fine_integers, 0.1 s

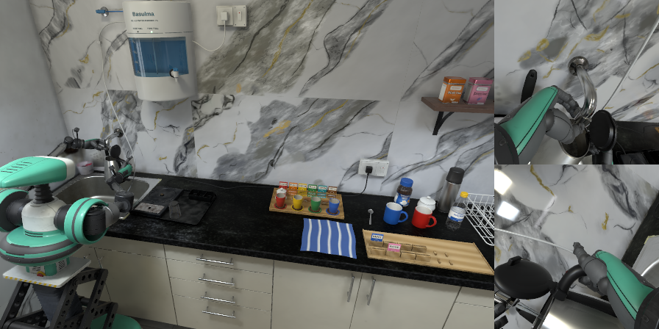R 785 106 152, 74 66 16, 66 -75 3, 0, tips 59 98 79, 22 37 61, 5 39 54, -12 39 53, -29 45 64. L 773 199 250, 7 -90 -42, -100 -9 2, 17, tips 13 -30 123, 19 -64 125, 5 -60 123, -10 -43 56, -22 -42 51. Base. Camera -787 -1073 1010, 88 18 -45, 20 -98 -1
78455,10602,15187,-16257,-6467,-19406,0,5884,9829,7864,2166,3653,6142,543,3926,5435,-1176,3883,5333,-2906,4519,6450,77310,19935,24961,16070,-14522,9986,1655,1299,-3005,12328,1923,-6367,12548,484,-5953,12319,-1003,-4323,5571,-2198,-4223,5081,0,0,0

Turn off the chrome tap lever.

78294,10570,15602,-16181,-6208,-19351,0,5599,9924,7768,2280,3976,5947,537,4251,5310,-1187,4102,5103,-2911,4545,6395,77242,19884,25696,16030,-14626,10219,150,1593,-6615,10630,1911,-3671,11348,585,-5255,12021,-1033,-4263,5594,-2143,-4179,5111,1,-1,2
